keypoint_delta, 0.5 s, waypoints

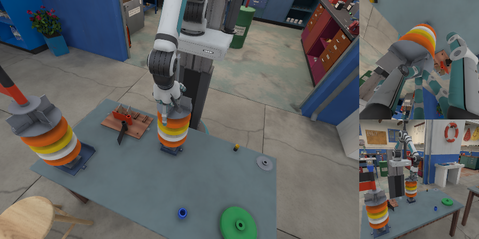R -7 483 530, 9 93 36, -90 -8 42, 6, tips 0 -10 147, 90 -29 145, 7 8 148, -7 8 147, -89 -29 145. Base. Camera 913, 6 74 67, 100 -8 0

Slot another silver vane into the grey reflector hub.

R485465473507503488483501498t500492500i519494488m503506498r497505500l478493486 B500500500
